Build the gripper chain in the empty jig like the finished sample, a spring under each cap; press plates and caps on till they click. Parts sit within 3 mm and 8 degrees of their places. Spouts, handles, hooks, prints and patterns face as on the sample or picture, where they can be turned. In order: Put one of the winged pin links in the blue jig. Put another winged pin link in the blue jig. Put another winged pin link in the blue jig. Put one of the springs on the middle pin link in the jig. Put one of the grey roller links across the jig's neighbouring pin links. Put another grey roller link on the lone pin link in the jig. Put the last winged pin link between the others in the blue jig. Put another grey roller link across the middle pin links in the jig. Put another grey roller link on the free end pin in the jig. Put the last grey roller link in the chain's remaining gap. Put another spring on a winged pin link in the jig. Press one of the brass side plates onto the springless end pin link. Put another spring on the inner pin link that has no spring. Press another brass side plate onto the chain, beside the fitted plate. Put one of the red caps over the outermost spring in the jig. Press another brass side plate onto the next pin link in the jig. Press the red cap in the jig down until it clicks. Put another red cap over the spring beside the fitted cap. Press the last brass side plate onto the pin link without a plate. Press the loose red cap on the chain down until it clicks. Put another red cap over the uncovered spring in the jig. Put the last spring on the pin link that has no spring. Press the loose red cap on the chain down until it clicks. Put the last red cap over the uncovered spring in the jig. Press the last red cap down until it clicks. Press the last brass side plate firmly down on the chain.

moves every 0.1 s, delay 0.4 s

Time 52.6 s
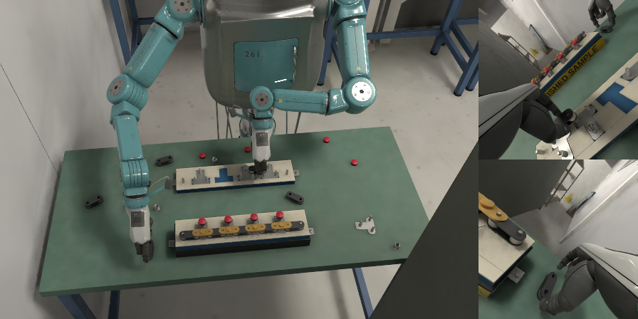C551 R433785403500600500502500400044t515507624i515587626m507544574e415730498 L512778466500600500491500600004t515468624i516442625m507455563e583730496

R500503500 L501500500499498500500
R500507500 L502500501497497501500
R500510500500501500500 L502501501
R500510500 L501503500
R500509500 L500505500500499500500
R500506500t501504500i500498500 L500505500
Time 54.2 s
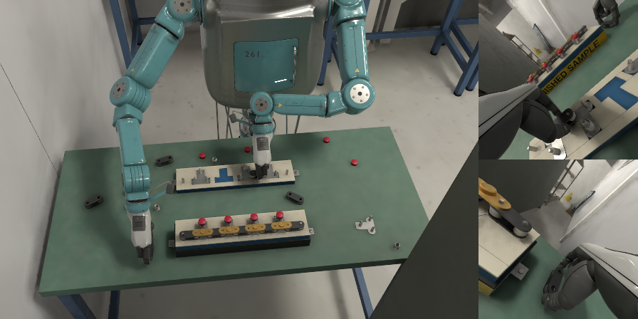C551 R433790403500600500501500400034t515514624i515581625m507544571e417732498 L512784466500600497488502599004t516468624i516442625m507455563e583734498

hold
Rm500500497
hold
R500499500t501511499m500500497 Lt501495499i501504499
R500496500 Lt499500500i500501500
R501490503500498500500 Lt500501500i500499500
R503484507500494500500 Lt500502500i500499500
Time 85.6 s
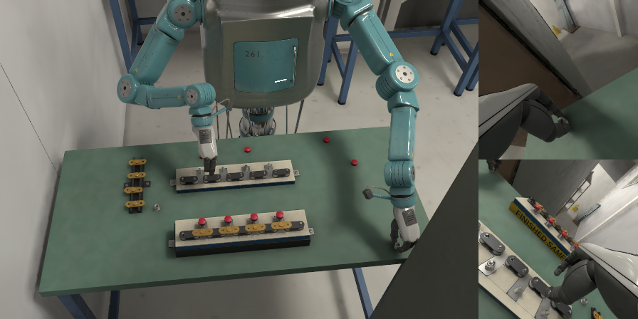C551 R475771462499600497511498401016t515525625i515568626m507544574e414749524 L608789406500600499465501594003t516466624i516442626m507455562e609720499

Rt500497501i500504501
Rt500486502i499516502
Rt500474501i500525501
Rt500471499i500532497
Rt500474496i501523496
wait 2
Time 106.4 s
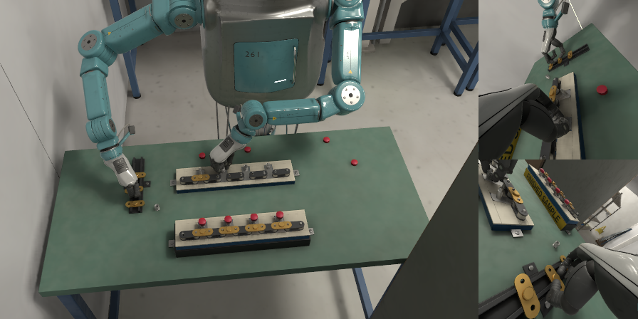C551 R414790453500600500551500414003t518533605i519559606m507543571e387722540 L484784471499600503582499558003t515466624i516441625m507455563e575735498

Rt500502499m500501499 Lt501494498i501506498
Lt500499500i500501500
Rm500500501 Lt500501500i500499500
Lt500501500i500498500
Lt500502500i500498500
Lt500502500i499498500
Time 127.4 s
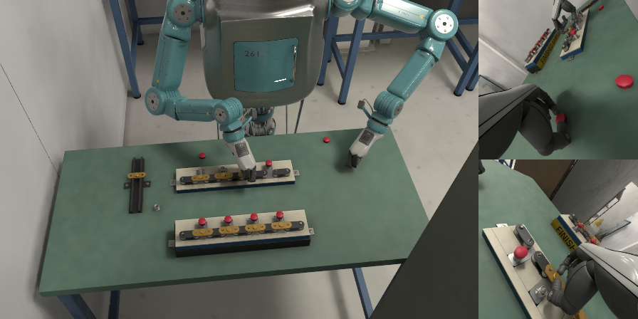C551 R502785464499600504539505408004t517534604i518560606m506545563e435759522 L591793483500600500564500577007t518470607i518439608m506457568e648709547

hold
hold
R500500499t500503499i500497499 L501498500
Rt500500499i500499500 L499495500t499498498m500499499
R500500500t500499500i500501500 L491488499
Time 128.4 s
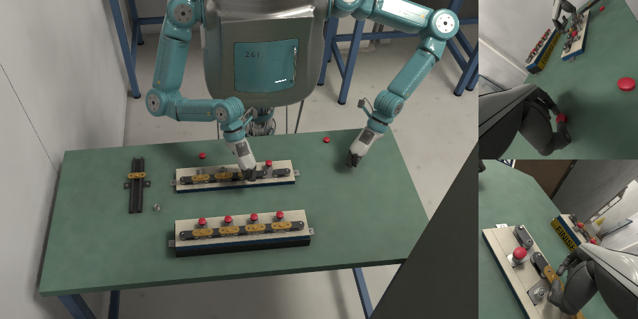C551 R502784464497600505539506408004t517533606i518558608m506545563e436759521 L590791482500600500563499577007t518469606i518439608m506456567e648709547

R490491500500499500500m500500506 L450487494
R479490501500497500500m500500505 L450492494
R463492502499494500500m500499505 L450496495e470523464
R451496502499492499500m500500502 L450499495t499496497m500499499e466521465
R446498503499491499500m500500501 L450500495e462521467
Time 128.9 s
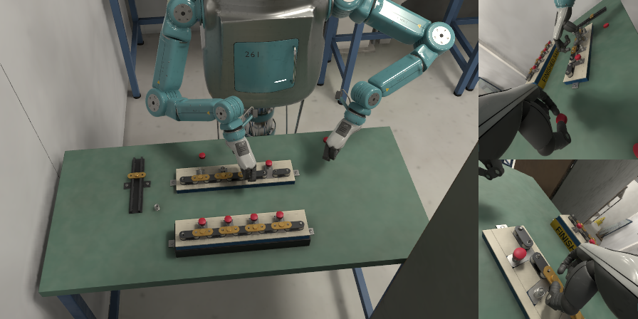C551 R502783464498600506539506408011t517529606i517565608m506544568e436759521 L568779480501600500564499577007t518469607i518439608m506456564e644715536

R445500503500491499500m500500501 L450501495e459520470
R445501503500491500500 L451501495e457517472
R445500502499491500500 L450500495e456515474
R445500502499491499500 L450500495e454512477
R445501503500491499500 L451500495
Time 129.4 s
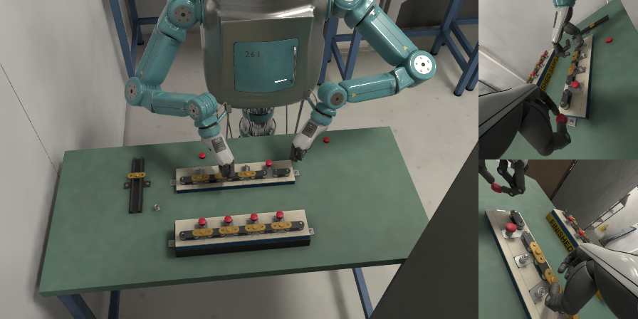C551 R482779465498600504548504413012t517528606i517566608m506544573e416752526 L542777476500600501563499577007t517469607i518439608m506455563e627727518

R445500503500491499500 L455501495
R446501503499491499500e473446514 L460503496
R446502502499491499500e480450510 L470506497
R447504502499492500500e488465510 L480508498
R451507502499492500500 L490507499
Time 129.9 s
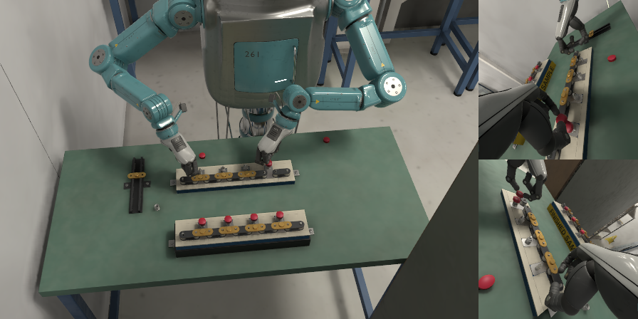C551 R454780466498600502562503422012t517528606i517566608m506543574e392730538 L516777473501600501564499577007t517469607i518439608m506455563e604734505

R456512503500493499500 L497505500
R466514502500494499500
R478513501500496500500
R489510501
R496506501
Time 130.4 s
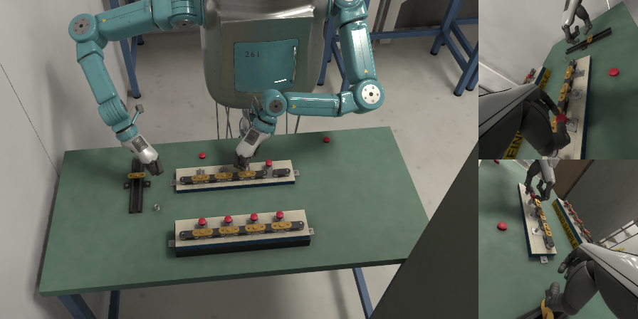C551 R426781467499600500573501432012t517528606i517566608m506543574e383710544 L502780472501600501564499577007t517469607i518439608m506455563e590737501

R500503501 L500500500
hold
hold
hold
hold
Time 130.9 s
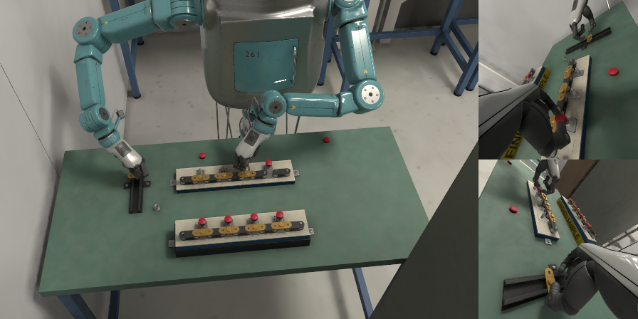C551 R415787467500600500577500436012t517528606i517566608m506543574e384715546 L502781472500600500564499577007t517469607i518439608m506455563e590738502

R499503499 L500500500499500500500
R499506499 L500500500499500501500
R499507500 L500501500499500501500
R499506500499500500500 L500502500
R500505500 L500504500
R500504500t500503500i500497500 L500504500
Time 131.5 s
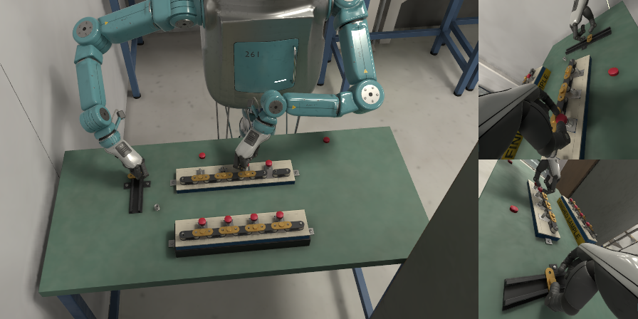C551 R415787467500600500577500436012t517528606i517566608m506543574e384715546 L502781472500600500564500577007t517469607i518439608m506455563e590738502

Rt501505500i501495500 L500504500
R500501500i501495500 L500504500
Rt500502501i500497500 L500503500
Rt500500499i500498498m500500499 L500502500
Rt500502498i501496497m500500497
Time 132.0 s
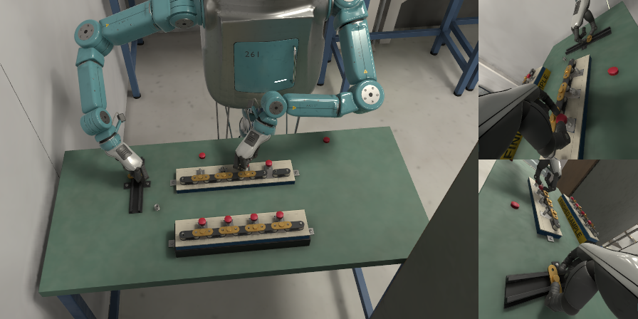C551 R415790467500600500577500436012t517528606i517566608m506543574e385717546 L502782472499600499564501577007t517469607i518439608m506455563e591738502

Rt500504497i501494496
Ri501495497m500500497
Rt501505498i501493497m500500497
Rm500500497
Rm500500497 Lt500498499i501503499
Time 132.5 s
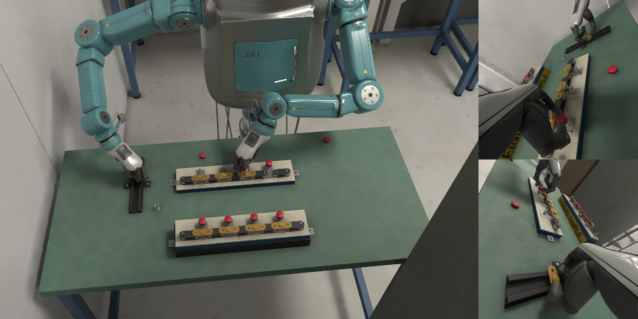C551 R415790467500600500577500436009t517530606i518563608m506543573e385717546 L502783472499600499564501577007t517469607i518439608m506455563e591739503

Rm500500497 Lt499500500i500501500
Lt500501500i500499500
Rm500500497 Lt500502500i500498500
Lt500503501i500497500
Lt500504501i499496500
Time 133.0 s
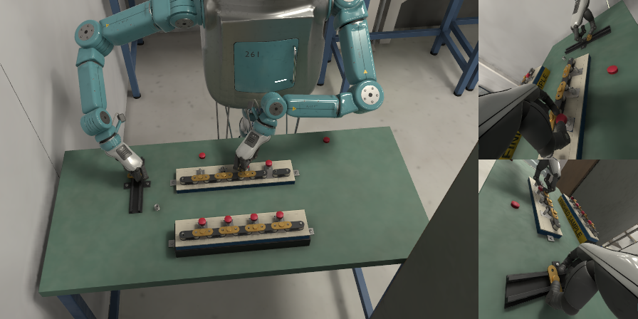C551 R415790467500600500577500436008t518530606i518564608m506543568e385717546 L502783472499600499564501577007t517469607i518439608m506455563e591739503

Rm500501498 Lt500502500i499496500m500500501
Lm500501505
R500499500 Lm500502507
R500496500 Li500500499m500502508
R504491500 L499499500m500500506
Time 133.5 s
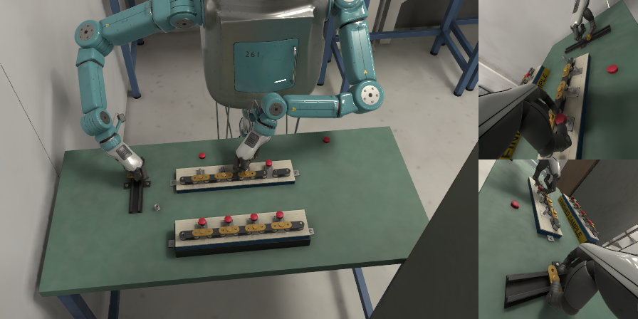C551 R415790467500600500577500436008t518530606i518564608m506544565e385717546 L502783472500600499564501577013t517473607i518435608m506455563e591739503

R510485500 L500497500m500500504
R518481500 L500495500
R527478500e495481493 L500493499
R532480499e495480490 L500494499t501495499i501505500m500500501
R534484499e497484486
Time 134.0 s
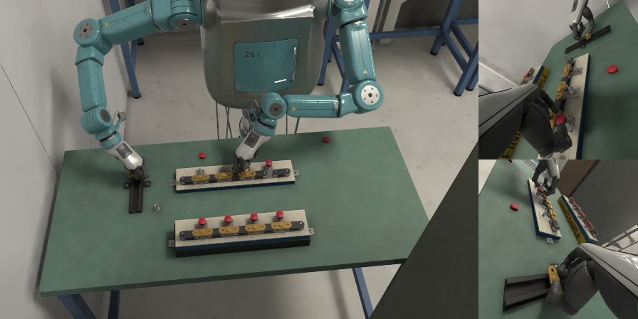C551 R416788467500600500577500436009t518530606i518563608m506544563e384716546 L502783472499600499564501577013t517473607i517434607m506457572e591739503

R535490499e499490484 Lt500495500
R535495499e502503486 L500501500i500505500
R534498500 L500501500501500499500
R535499500 Lt500499500i500505501
R535499499 L500502500t500498499i500505500
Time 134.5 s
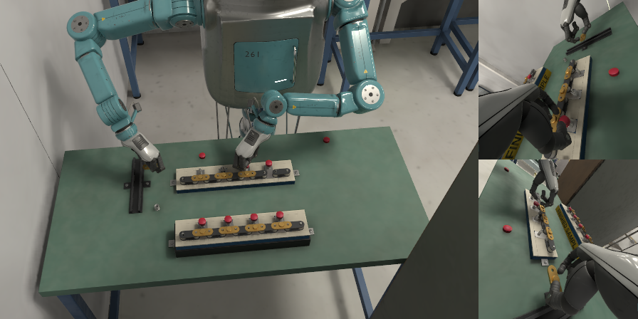C551 R431778467500600500577500436009t518530606i518563608m506544563e382707542 L502781472500600499564501577007t518469606i518437608m506457574e591738502

R535500499 L500505500t500497500i500505500
R535500499 L500509500t500497500i501506500
R535500499 L500513500t500497500
R534500499500499500500 L501515501t500497500i500503500
R534500499 L502515502
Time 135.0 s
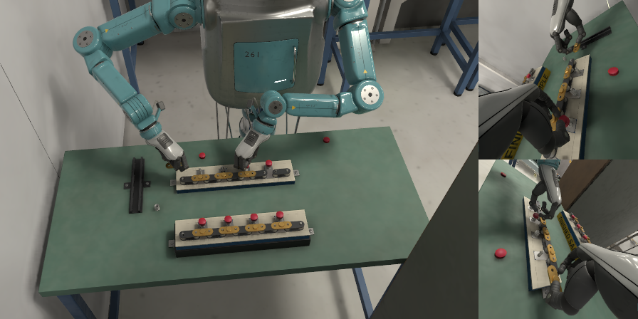C551 R449777467500600500577500436009t518530606i518563608m506544563e385717538 L502782472500600500564500577001t517466606i518444608m506457574e590738502

R534500499 L502509502t500506502i498488501
R535500499 L502499502t501511502i498482501e502496498
R535500499 L507492504t501509503i498485502e507493497
R535499499 L515489508500503500500t501513503i499491501
R535500500 L527492514500506500500t500505500i500499500
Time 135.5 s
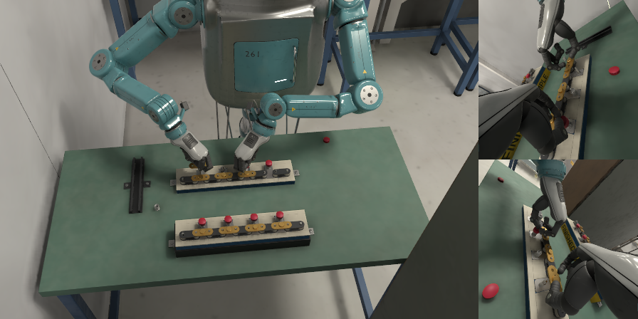C551 R467778467500600500578500437009t518530606i518563608m506544563e395733531 L502783471499600499564501577000t517462604i519448606m506457574e590739503

R534500499 L540495519500509500500t499502500
R534500499 L548497523500510500500i500501500
R535500500 L550499526500511500500
R535500500 L550500526501511500500
R534500499 L551500526501511500500e553476529
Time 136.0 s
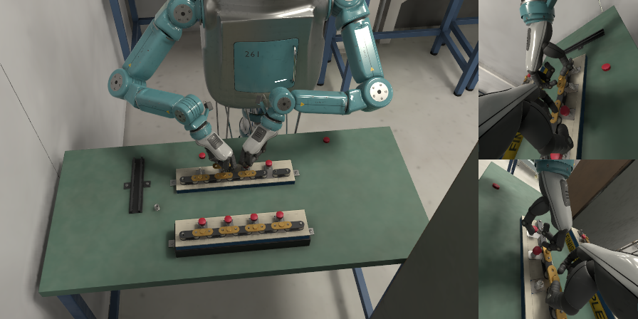C551 R485778467500600500578500437009t518530606i518563608m506544563e408745524 L510780476500600500568500574016t518475607i517431608m506457574e597736503

R534500499 L551500525501511500500
R535499500 L550500525500511500500
R533499500 L550502525500511500500
R530500500 L551505525501511500500
R525501499 L549510523501511499500
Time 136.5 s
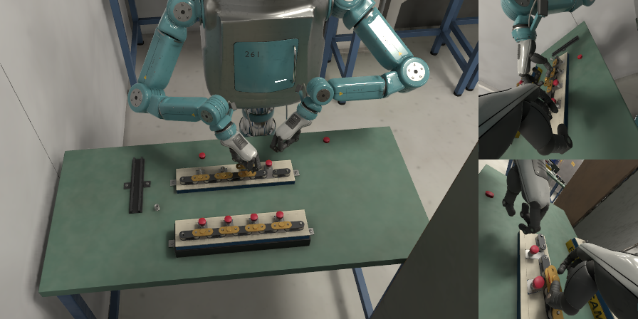C551 R503778466500600500578500437009t518530606i518563608m506544563e424752516 L536779489500600500581500559015t517474607i517432608m506457574e625729516

R518502500 L544516521501510499500
R510504500 L536519518500508500500
R504507500 L526517513500506500500
R500508499 L516513507
R499506499 L507508503
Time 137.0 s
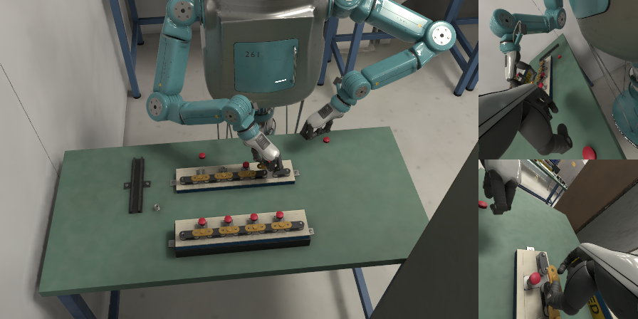C551 R519778466500600500578500437009t518530606i518563608m506544563e438755511 L562782502500600500591500542015t517474607i517432608m506457574e645713538

R500504500 L501504501
hold
hold
L500500500500501500500
hold
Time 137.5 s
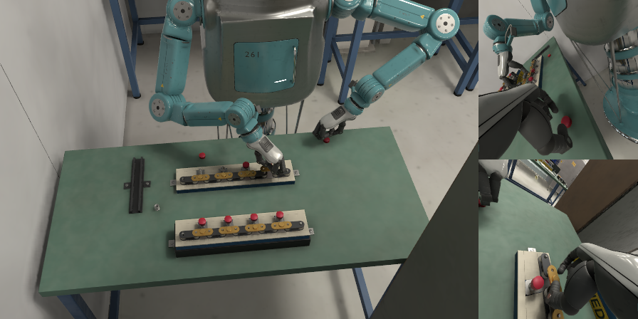C551 R520781466500600500578500437009t518530606i518563608m506544563e440756512 L571788507500600500593500536015t517474607i517432608m506457574e649708548

hold
hold
R500501499501501500500 L500504499
R500501498502502500500 L500508499
R501502498 L500510499
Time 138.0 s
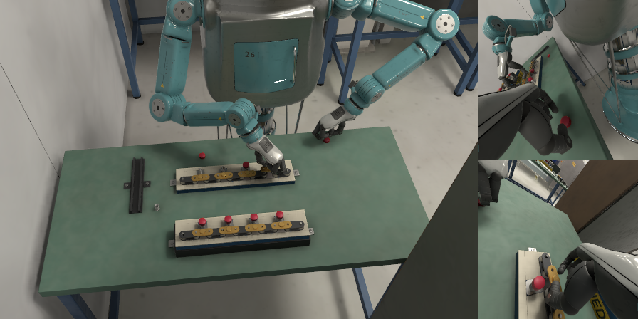C551 R521781466500600500578500437009t518530606i518563608m506544563e440756512 L571789507500600500594500535015t517474607i517432608m506457574e649708547

R501502499 L500509500
R500503500 L500507500
R500503500 L500505500t500498500i500503500
R500505500 L500503500t501492500i501505500
R500505500 Lt501490500
R500508500 Lt501497499i501505500
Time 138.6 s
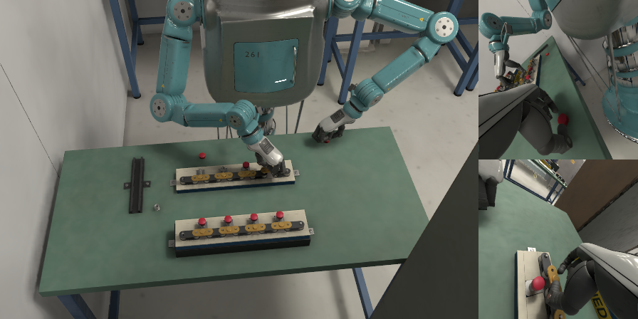C551 R521782466500600501577501436009t518530606i518563608m506544563e441756512 L571792507500600500594500535015t517474607i517432608m506457574e648710546

R499510501 Lt500504499i500501499
R499511501 Lt500503498i500503498m500500499
R499514500 Lt499499498i500504498m500500497
R499516500 Lt500495498i501505498
R499516501 Lm500500497
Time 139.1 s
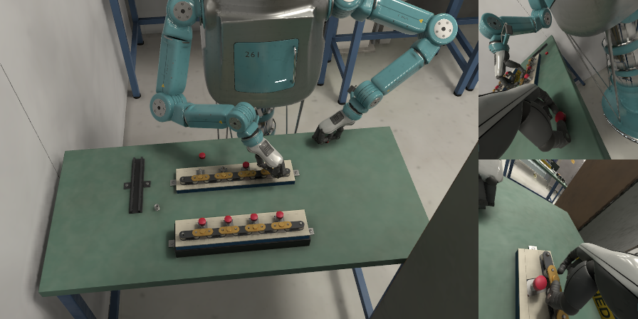C551 R521784466500600501577501436009t518530606i518564608m506544563e441757513 L571794507500600500594500535006t518468607i518436608m506457574e648710546

R499516501 Li501504499m500500497
R499514501 Lt500498500i500503500m500500497
R499508501 Lm500500497
R500501501 Lm500500497
R500497500
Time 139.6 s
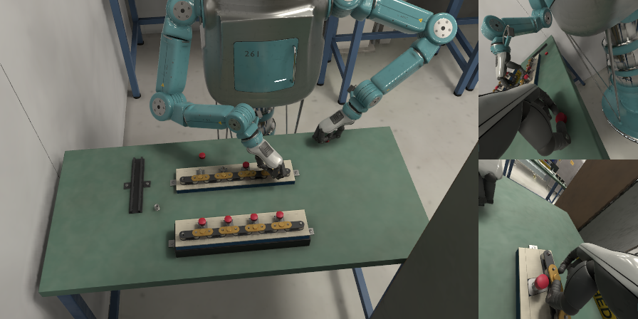C551 R521785466501600500577500436009t517531604i518565608m506544563e440757513 L571793507500600500594500535007t517469606i518439607m506457571e648710546

R500495500
R500495500t500501501i501495498
Rt500501500i501496498m500500501
hold
Rt500502499
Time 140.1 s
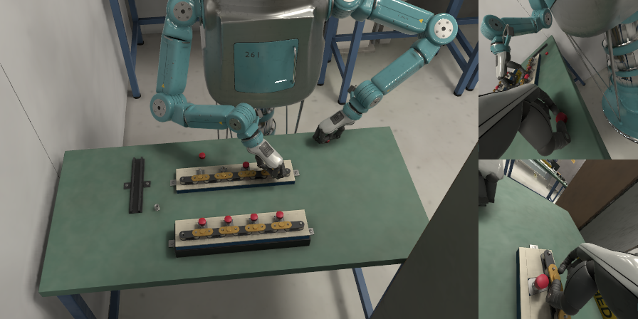C551 R521785466500600502577501436008t518532605i518564608m506544563e441757513 L571793507500600500594500535006t517469606i518438608m506457567e648710546

Rm500500501
Rt500501500i500498499
R500500500t500500501i499500500m500500499
R500501500t500499500i500501500m500500499
Rt500498500i500501500
hold
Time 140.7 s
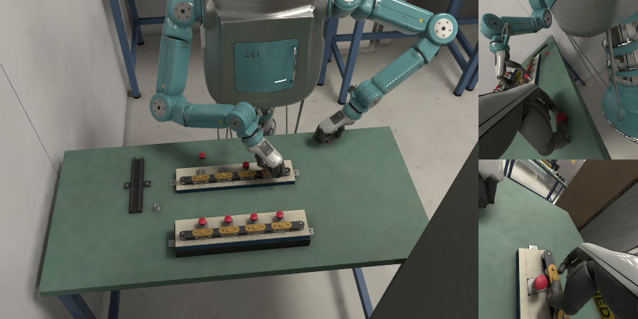C551 R521784466500600502577501436008t518531606i518564609m506544565e441757513 L571793507500600500594500535006t517469607i518438608m506457566e648710546

Rt500499500
R500498500
R500495500t500501500i500501499
R500489500
R500484500m500499504
R500478500t500499500i500499500m500500506
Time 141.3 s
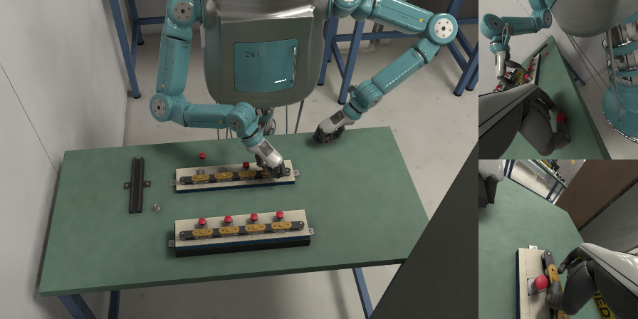C551 R521784466500600501577501436010t518529606i517565609m506544564e441757513 L571793507500600500594500535006t517469607i518438608m506457566e648710546

R500473500i500499500m500500506
R500477500m500500506
R501488500m500499505
hold
Rm500500502
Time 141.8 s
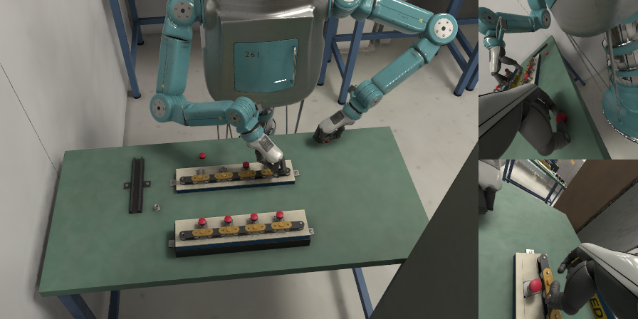C551 R520778466500600501577501436010t518530606i517565608m506544567e441756510 L571793507500600500594500535006t517469607i518438608m506457566e648710546

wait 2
Rt500498505i499504506
Rt500487514i497516514
Rt500474518i497531516
Rt500467513i499535509
Rt500471504
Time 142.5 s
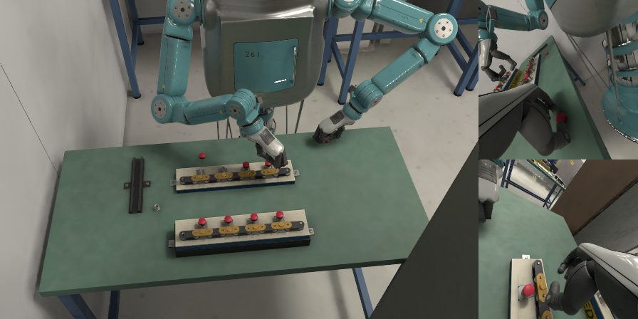C551 R521771466500600501577501436010t518529606i517565608m506543574e443754508 L571793507500600500594500535006t517469607i518438608m506457566e648710546

Rt498482499
Ri501502499
hold
Rt499499500
R499500500t499501500i500499500
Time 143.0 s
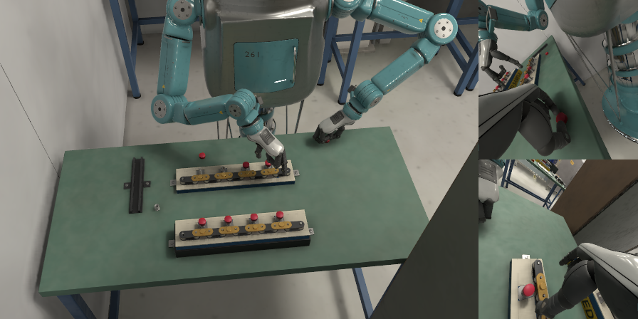C551 R521771466500600501577501436062t518496625i515603624m506543574e443754508 L571793507500600500594500535006t517469607i518438608m506457566e648710546

R493501498t499506501i499494500 L500499500
R483502495500499500500t500512502i500490500 L500496500
R468504490500497500500t500514501i500493499 L493491497500499500500
R455505487500496500500 L484485494500497500500t501497499i501505498m500499501
R447506484500495500500t500506499i500495499 L471479488500495500500
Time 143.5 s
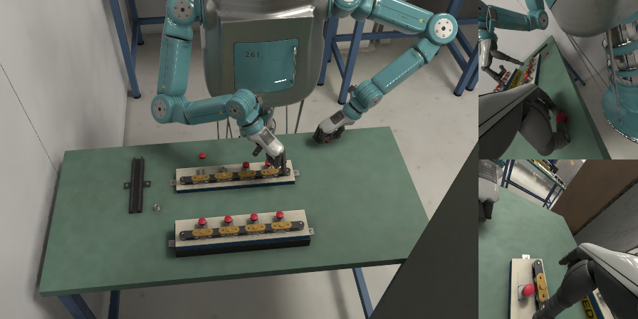C551 R521771466500600501577501436070t516487623i516600625m506543574e442754508 L571793507500600500594500535006t517469607i518438608m506457566e648710546

R445506484500495500500t500504499i500489500 L460475484500493500500e486515469
R445506483500495500500t500509500i500488500 L453475481500492500500
R445506483500495500500t500511500i500489500 L451478480500491500500
R445506484500495500500t500510500i500488500 L451485480500491500500
R445506484500495500500t500509500i500488500 L451491480500491500500
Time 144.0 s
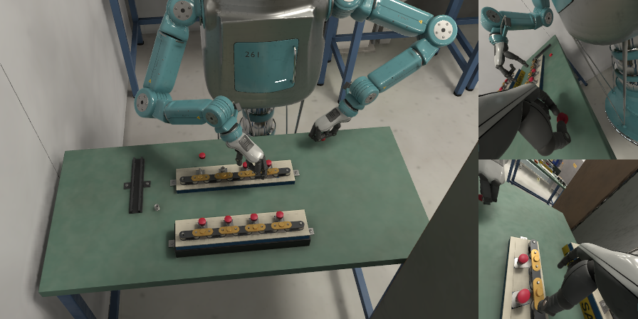C551 R503773460500600501580501440048t515503625i515589625m506543574e427751511 L565787504500600500592500538006t518469607i518439608m506456567e647712543

R445506484500495500500t500509500i500494500 L451495480500492500500
R445507484500495501500t500509500i500496500 L451498480499492500500
R446506483499496501500t500503500 L452500481499491500500e452519470
R446506483499496500500t500503499i500493499m500500499e491490503 L452500481500491500500
R449507485500495500500t500503500i500499500m499500500 L451500480500492500500
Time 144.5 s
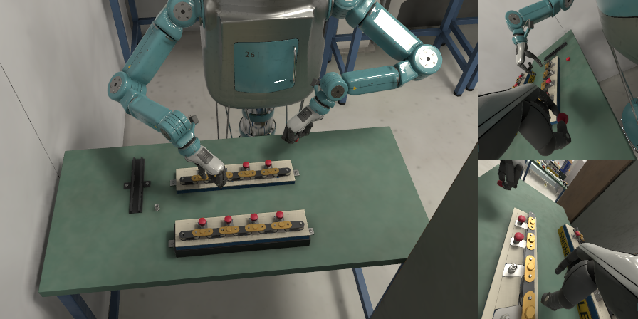C551 R474776452500600501585500447027t515515625i515570626m506543574e408741516 L540778494501600500585499552007t518469607i518439608m506456567e632724521

R453508487500495500500t500503499i500498499m499500500 L451500480499492501500
R463508489t500501500i500502500m500500501 L452500481499492501500
R474510492500498501500t500501500i500501500 L452500481499492500500
R486509496500498501500t500504499i500497499m500500499 L454501482499492500500
R495507498t500509498i500493498m500500497 L458502483499493500500e455499493
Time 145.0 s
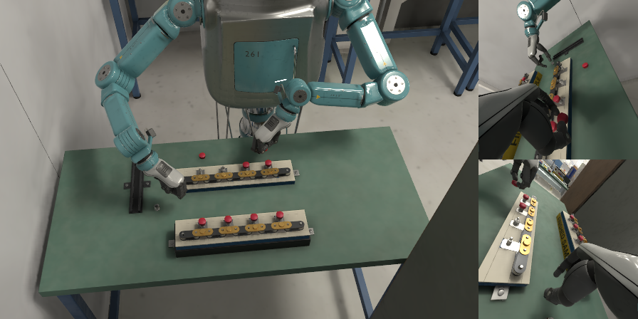C551 R447780443500600501589500455016t515523624i516564625m506543574e401734518 L515777483501600501577499564007t518469607i518439608m506456567e606734505

Ri501492498 L468505487500494501500e465498496
Rt500505499i500496499m500500497 L478507490500496501500
Rt499496502i499507502m500500502 L488508495
L495506498499499500500
hold
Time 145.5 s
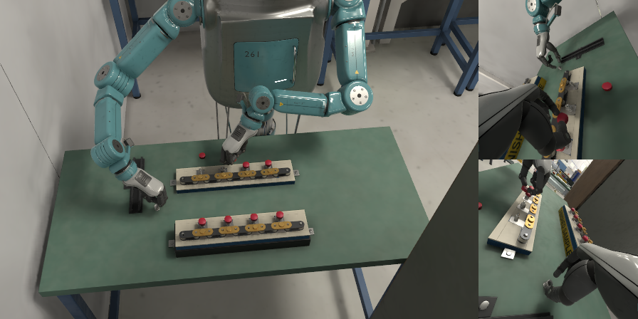C551 R435784439500600500591500458010t516528624i516562624m506543573e402734516 L491778473501600500567499575007t518469607i518439608m506456567e580737499

hold
hold
hold
hold
R500504499 L501500500500500499500
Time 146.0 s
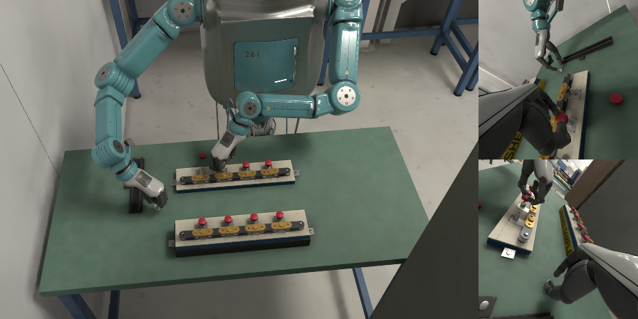C551 R435784439500600500591500458012t515528625i515565625m506543574e402734516 L485781470501600500563500577007t518469607i518439608m506456567e573737499

R500508498 L501500500500500498500e499492495
R500510499 L501501499500500498500e499490493
R501510500 L500502499e500492494
R501508500 L500504500
R500505500499500500500t500505500i500497500 L500504500
Rt500507500i500495500 L500504500t500496497
R500501500t500507500i500495500 L500504500
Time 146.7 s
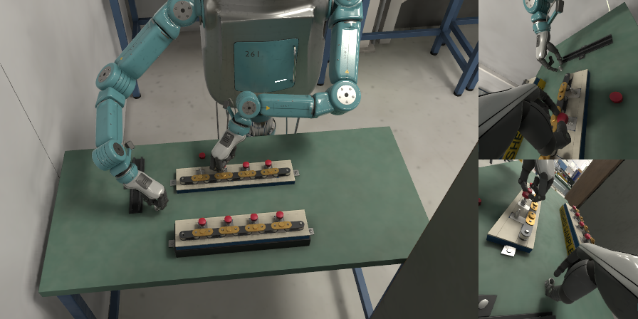C551 R435787439500600500591500458012t515527625i515566625m506543574e403734516 L485781470502600500563499577007t518469607i518439608m506456567e572734498

Rt500506500i500494500 L500503500
Rt501505500i501494500
Rt501504499i501496499
Rt501508497i501493497m500500498
Rt501510496i501492496m500500497 L500501500
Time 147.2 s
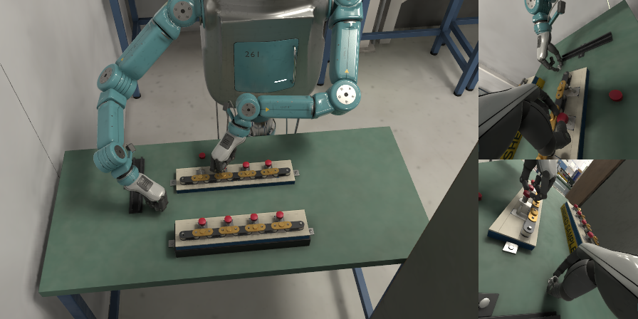C551 R435789439500600500591500458005t515533625i515562626m506543574e403736516 L485783470503600500563498577006t518469607i518439608m506456567e572734498

Ri501492497
Rt501510497i502491497m500500497
Rt501510497i502490497m500500497 Lt500498499i500502499
Rm500500497 Lt500500501i500501500
Rm500500497 Lt500501500i500499500
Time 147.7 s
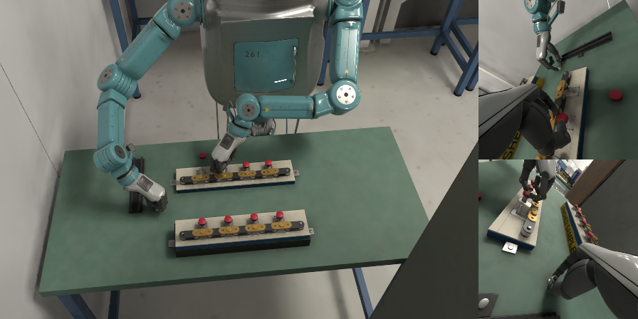C551 R435789439500600500591500458002t515535625i516560625m506544573e403736516 L485783470503600500563498577006t518469607i518439608m506456567e572734498

Lt500502500i500498500
Ri501490497m500500497 Lt500503500i500497500
Lt500504500i500496500
Rm500500497 Lt500502500
Li499498500m500501503
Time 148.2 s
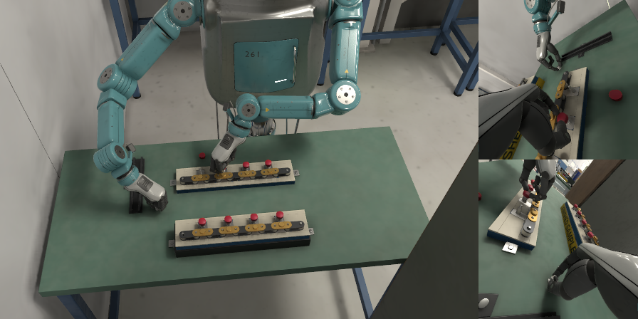C551 R435789439500600500591500458002t515535624i516560625m506544568e403736516 L485783470503600500563498577007t518469607i518439608m506456567e572734498

Lt499500500m500501505
Rm500501498 Lm500500505
R500499500 L500499500m500500504
R500496500 L500497500
R501491501 L500495500
